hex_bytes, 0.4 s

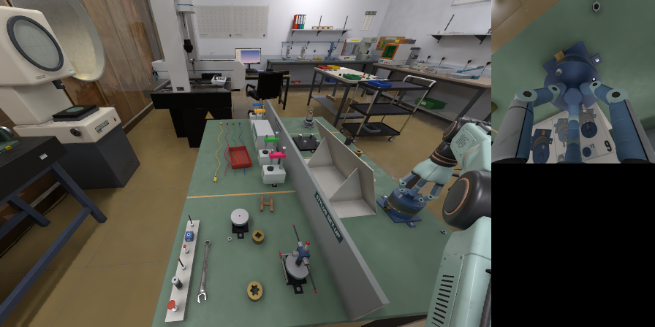R 625 468 414, -1 100 -1, -83 -1 -56, 24, tips 0 -20 145, 18 10 146, -17 11 146. Base. Camera 571, 0 62 79, 100 0 0

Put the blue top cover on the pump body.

8007FF8138008008006BC8004C28E1B339E795C4C79D495B800800800
